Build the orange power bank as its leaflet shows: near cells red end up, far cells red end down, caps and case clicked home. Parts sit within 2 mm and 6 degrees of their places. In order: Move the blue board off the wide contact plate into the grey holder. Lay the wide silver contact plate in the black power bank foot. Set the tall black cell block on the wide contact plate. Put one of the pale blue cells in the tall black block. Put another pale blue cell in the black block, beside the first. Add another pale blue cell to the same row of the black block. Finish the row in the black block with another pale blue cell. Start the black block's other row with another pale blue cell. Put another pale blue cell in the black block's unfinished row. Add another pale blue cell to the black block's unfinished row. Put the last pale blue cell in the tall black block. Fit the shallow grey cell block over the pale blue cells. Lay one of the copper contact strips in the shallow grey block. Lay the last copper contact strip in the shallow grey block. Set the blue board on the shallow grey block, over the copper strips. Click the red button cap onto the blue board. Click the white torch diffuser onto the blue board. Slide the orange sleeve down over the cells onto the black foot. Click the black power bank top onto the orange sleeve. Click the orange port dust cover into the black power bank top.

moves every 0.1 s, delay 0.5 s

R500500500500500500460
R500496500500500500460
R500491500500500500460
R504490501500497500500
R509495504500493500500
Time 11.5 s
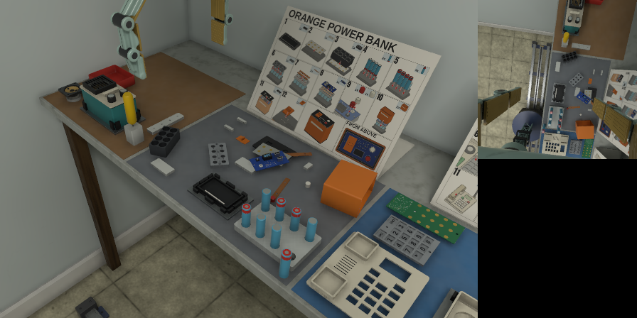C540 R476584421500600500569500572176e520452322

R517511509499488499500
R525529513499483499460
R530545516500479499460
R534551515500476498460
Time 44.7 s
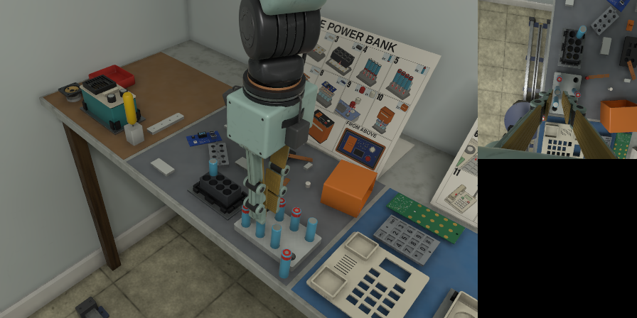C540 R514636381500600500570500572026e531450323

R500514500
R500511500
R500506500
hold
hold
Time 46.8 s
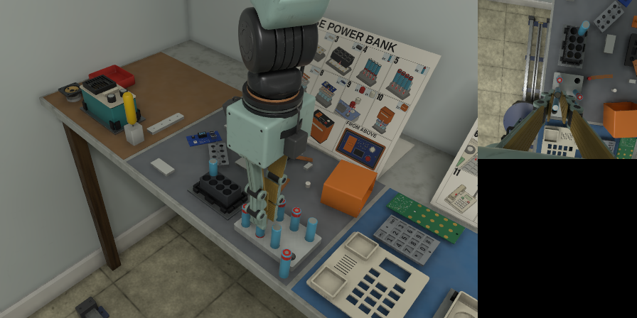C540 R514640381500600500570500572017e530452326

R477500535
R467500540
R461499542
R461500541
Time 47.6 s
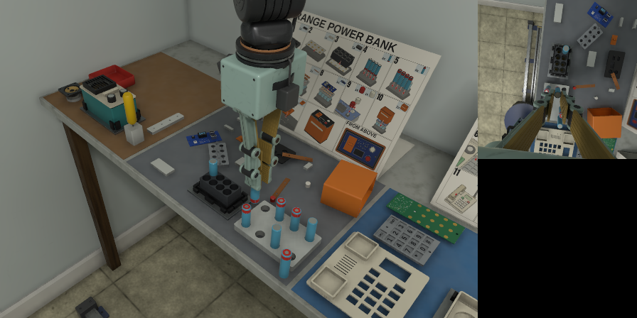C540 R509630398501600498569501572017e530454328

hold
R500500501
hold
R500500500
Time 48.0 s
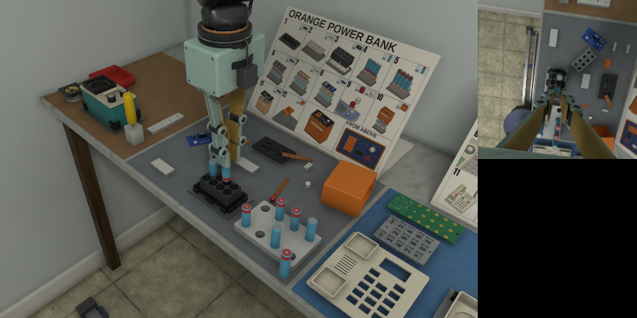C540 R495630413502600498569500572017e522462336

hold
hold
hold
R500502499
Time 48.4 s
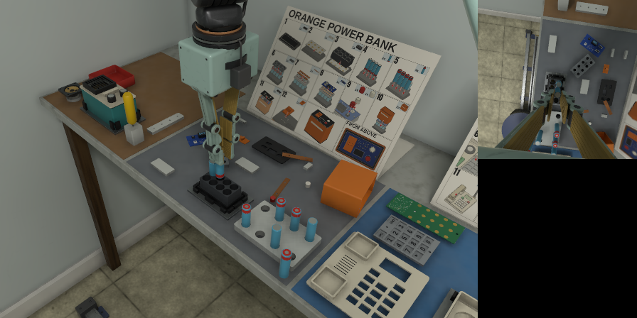C540 R493631415500600500569500572017e522463337

R500504499501500500500
R500506499
R501507499
R501512500
R500517500
R500517500
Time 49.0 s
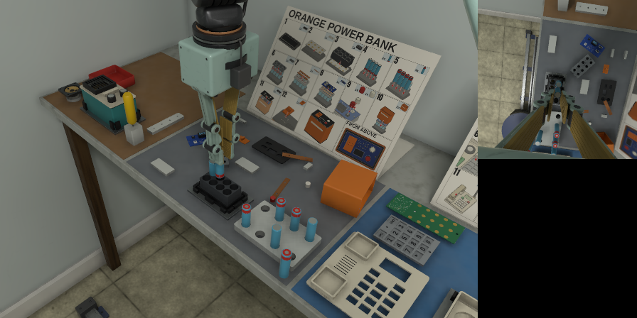C540 R493631415500600500569500572017e522463337

R500512500
R500505500
hold
hold
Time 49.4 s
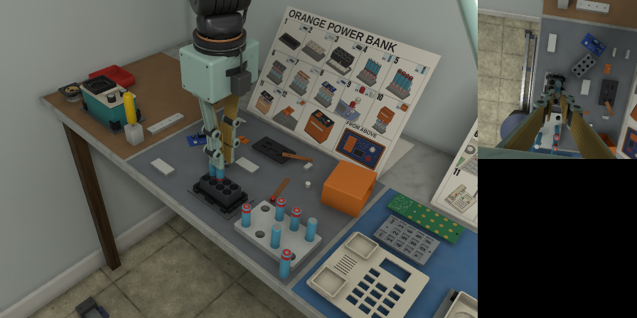C540 R493635414500600500569500572017e521464338

hold
R500500500500500500510
R500500500500500500509
hold
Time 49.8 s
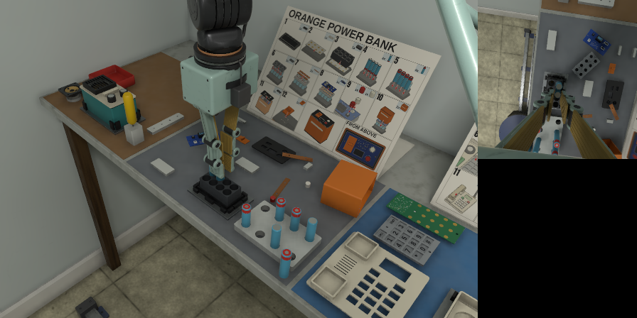C540 R493640415500600501569500572017e520467340

hold
hold
hold
hold
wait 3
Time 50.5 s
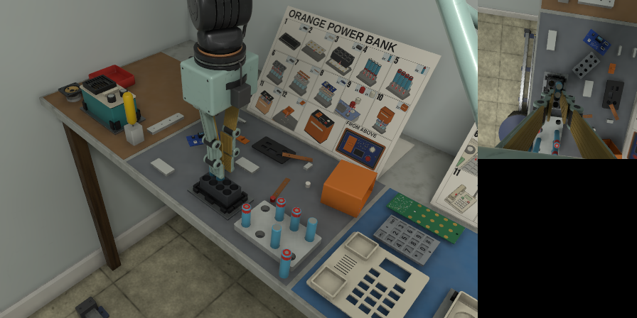C540 R493640414500600501569499572020e520467340

R500494500
R501488499
R505482493
R510482485
R519486473
R526493463
R531500455
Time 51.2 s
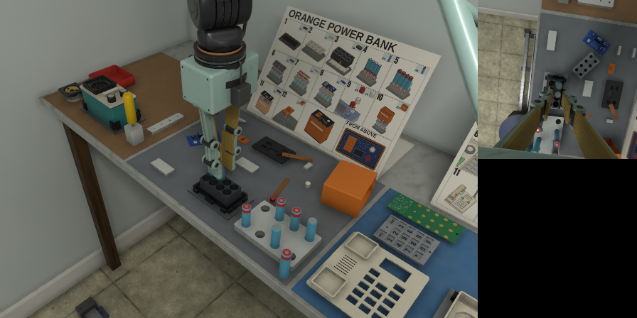C540 R493639414500600501569499572026e520467340

R533503452
R534504451
R533504452
R528505459
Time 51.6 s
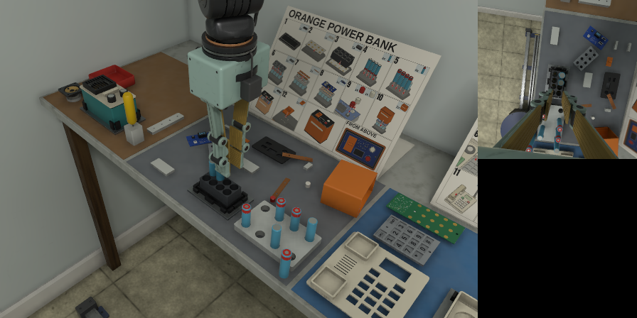C540 R499632406500600501569499572026e524460334

R522507468497500499500
R514506480
R507504490
hold
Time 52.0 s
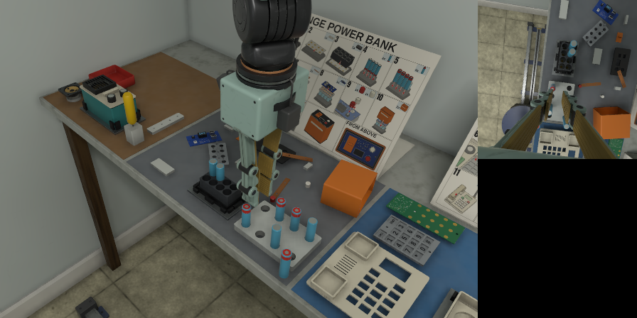C540 R512633386499600502569499572026e531451324

R500501500
hold
hold
hold
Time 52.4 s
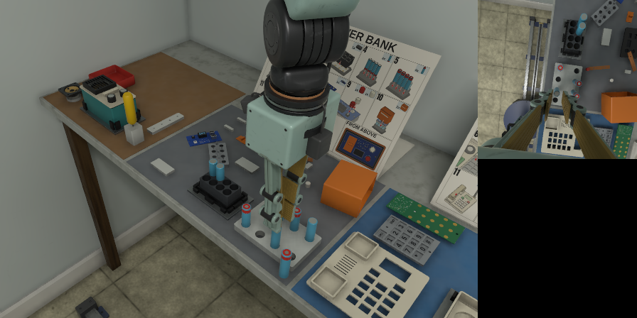C540 R520636374499600501570500572026e536447320

hold
hold
R500504499
R500509499
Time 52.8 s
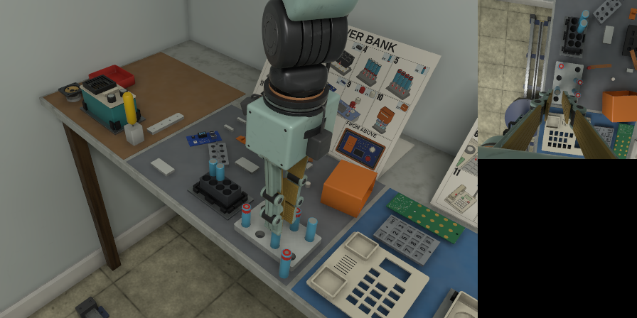C540 R521636374500600500569500572026e535447321

R500513500
R500514500
R500510500
R500506500
R500502500
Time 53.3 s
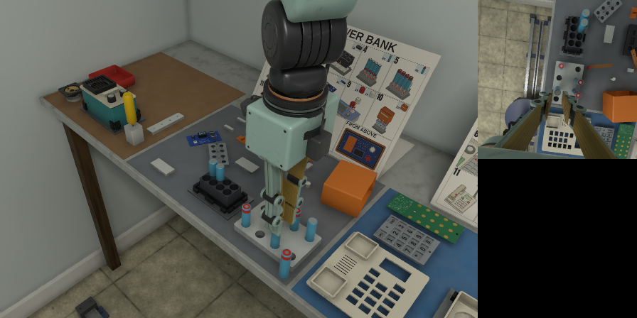C540 R521637374500600500569500572026e535447321

hold
hold
R500500500500500500484
hold
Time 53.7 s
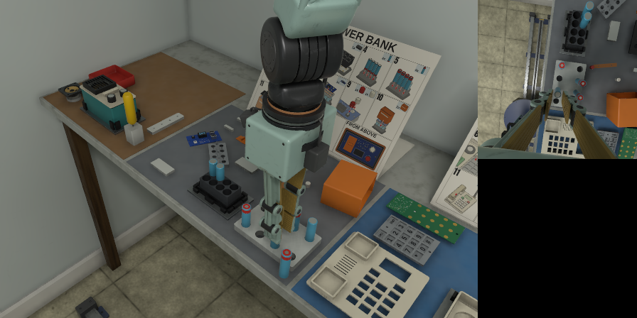C540 R521642374500600500569500572026e534451325

hold
hold
hold
hold
R500494500
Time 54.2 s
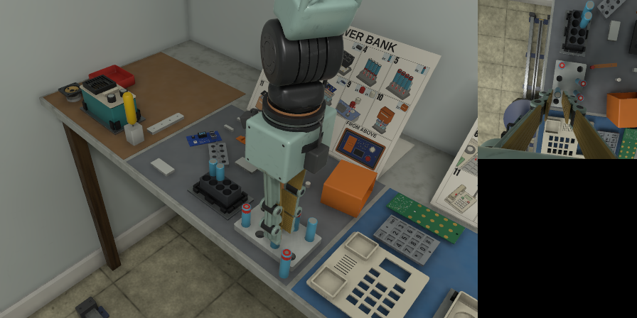C540 R521642374500600500569500572025e534451326

R501487500
R503478502
R504475506
R506478512
R505485519
R497493528
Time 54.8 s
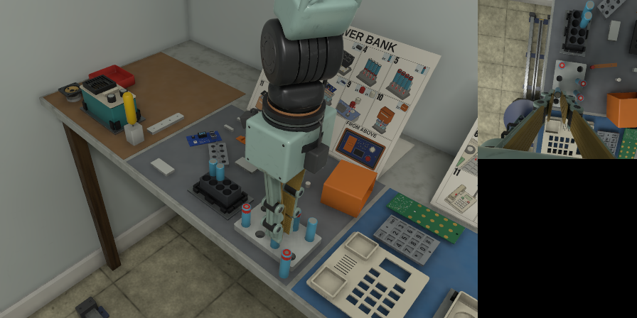C540 R521642374500600500569500572017e534450325

R486497533
R473500538
R464499541
R459499542
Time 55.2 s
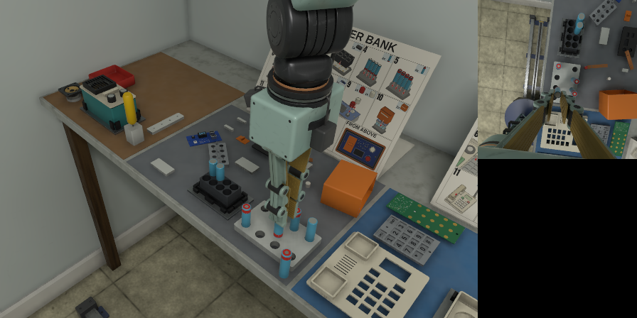C540 R522632376500600500569500572017e537446319

R460500541
R466502535
R473503527
R483503516
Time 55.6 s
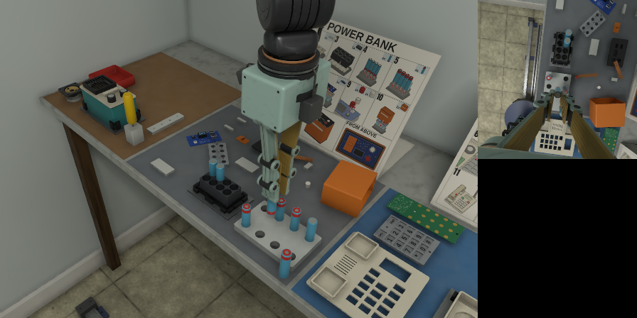C540 R517630389500600498569501572017e535450324

R492502508
R498502503
hold
hold
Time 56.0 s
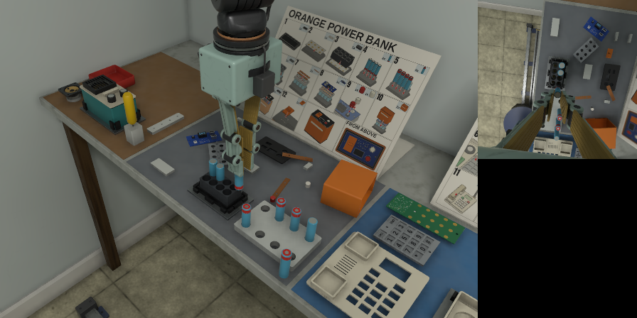C540 R502630406502600498570501572017e526458333

hold
hold
hold
hold
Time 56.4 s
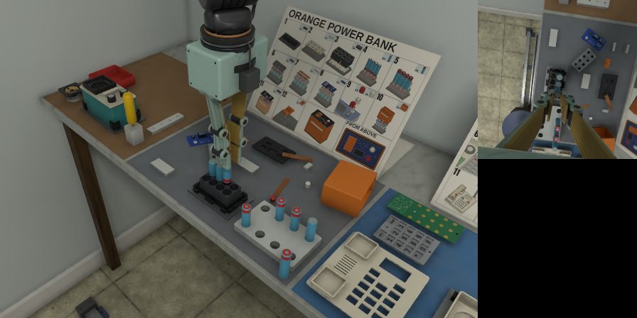C540 R497631411500600500569500572017e524461335

R500502500
R500504500
R500505500
R500506500
R500512500
R500518500
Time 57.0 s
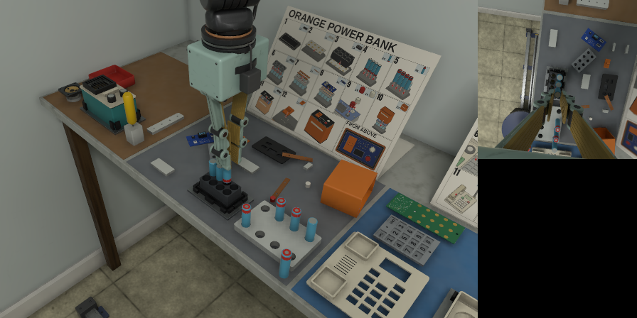C540 R497631411500600500569500572017e524461335

R500517500
R500511500
R500505500
hold
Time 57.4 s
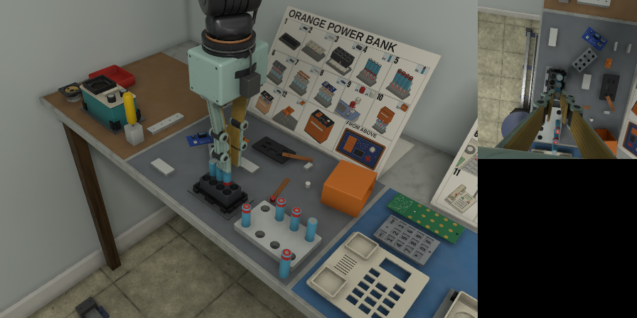C540 R497634411500600500569500572017e523462336

R500500500
hold
R500500500500500500510
R500500500500500500509
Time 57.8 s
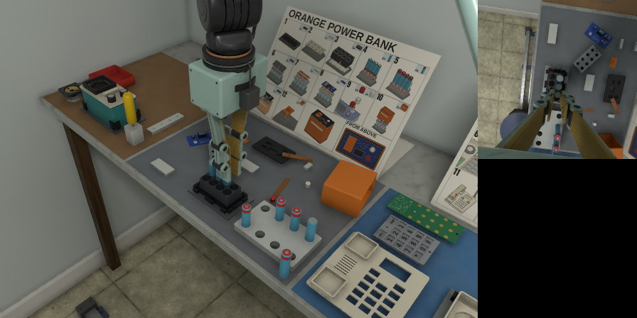C540 R497640411500600500569500572017e522465339

hold
hold
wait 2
R500494500
R502488499
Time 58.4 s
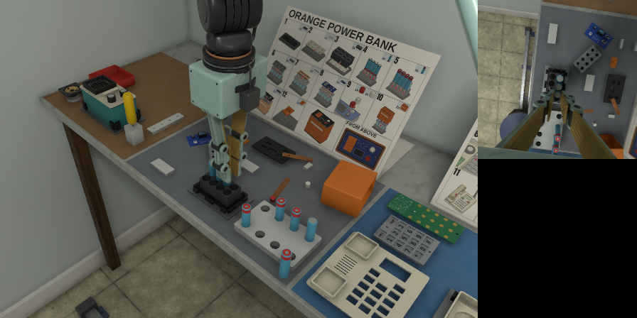C540 R497640411500600500569500572022e522465339

R508482494
R516482487
R528487477
R538493470
R546500465
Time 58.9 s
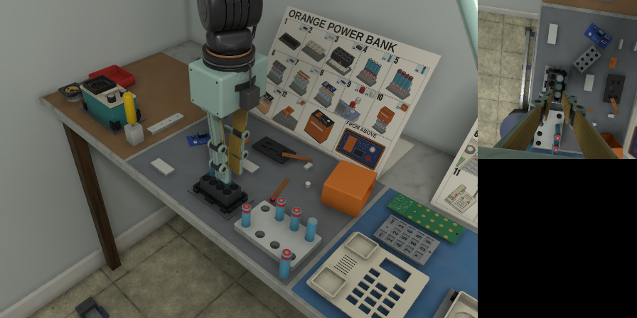C540 R497638411500600500569500572026e522465339

R549503462
R551505461
R549505462
R542505467
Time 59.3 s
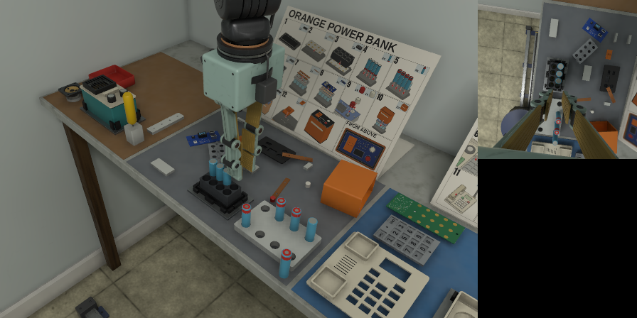C540 R505632404500600501569500572026e527458333

R532506475
R520506484
R510505492
R503502497
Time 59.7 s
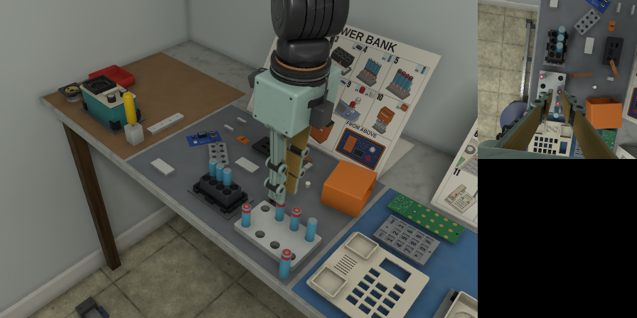C540 R526634388499600501569500572026e539450326

hold
R500500500
hold
hold
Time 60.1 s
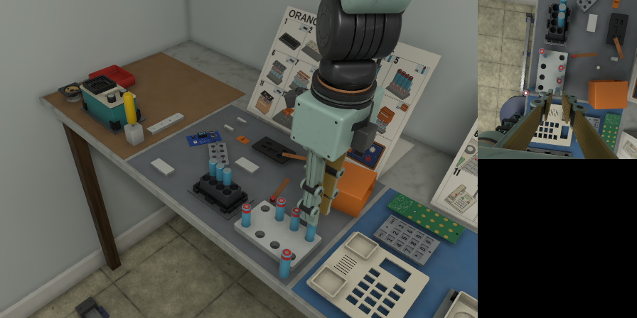C540 R537636378499600501569500572026e546447323

hold
hold
R500504500
R500509500
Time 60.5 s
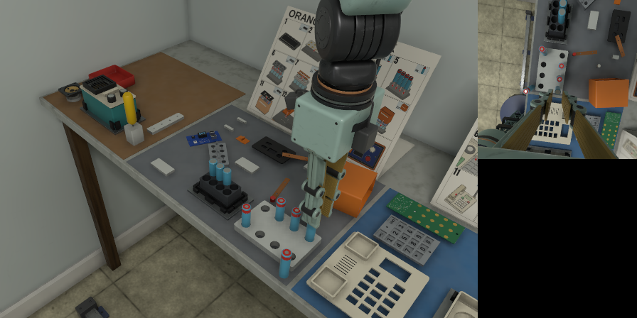C540 R538636378500600500569500572026e546447323

R500513500
R500514500
R500510500
R500506500
R500502500
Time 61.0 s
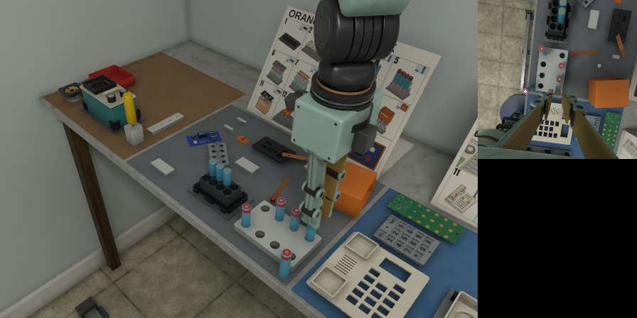C540 R538637378500600500569500572026e546448324

R500501500
hold
R500500500500500500484
hold
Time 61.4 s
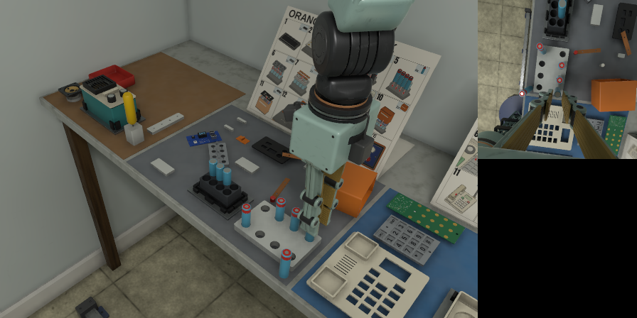C540 R538642378500600499569500572026e546451328

hold
hold
hold
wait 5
R500494500
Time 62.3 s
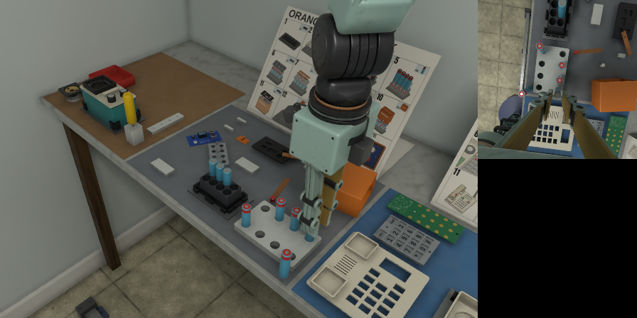C540 R538642378500600500569500572026e545451329

R500486500
R502478501
R505475504
R509479508
R509485513
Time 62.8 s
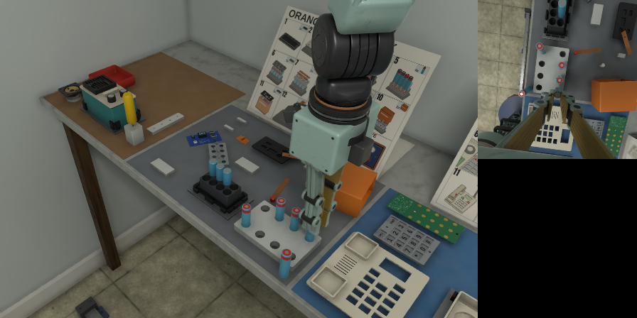C540 R538642378500600500569500572017e545451329

R501493521
R490497527
R475500534
R464499538
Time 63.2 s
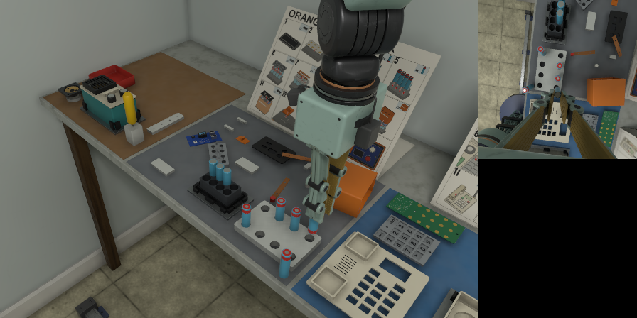C540 R539633379500600500569500572017e547446322

R456499537
R453499533
R450500525
R449500517
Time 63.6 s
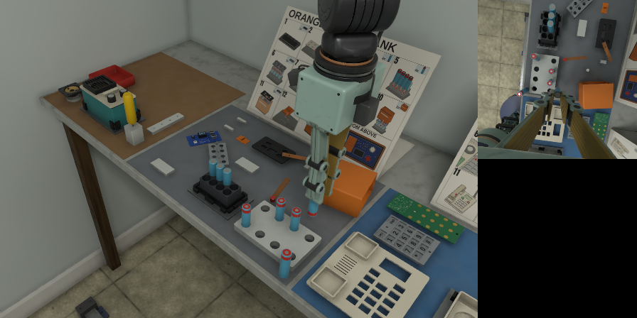C540 R538630388500600499570501572017e548447323

R453501509
R462502504
R476504501
R489503500
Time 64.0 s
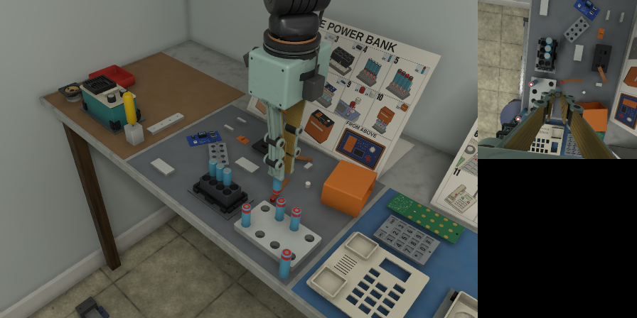C540 R520630403501600498570500572017e538454331

R497501500
R499500500
hold
R500500500
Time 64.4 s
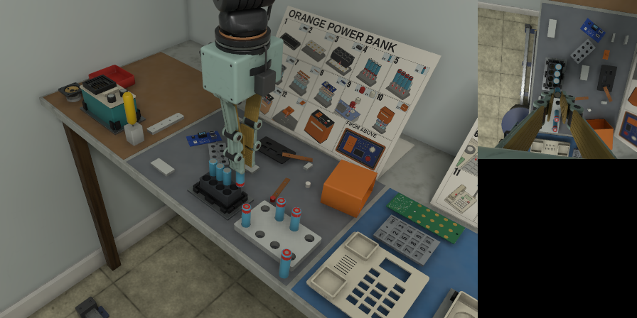C540 R502630407502600499569499572017e527458333

hold
hold
hold
R500502500
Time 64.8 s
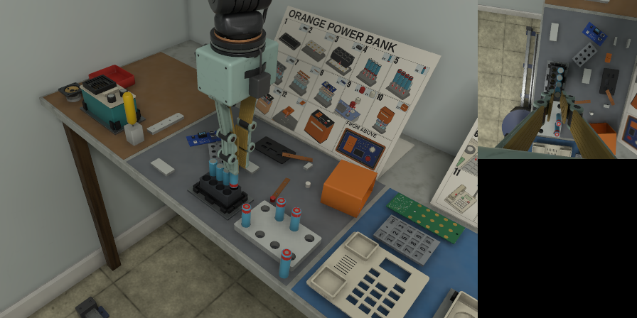C540 R501631407500600500569500572017e526458333

R500504500501500500500
R500505500
R501506499
R501512500
R500518500
R500517500
R500512499
R500505500
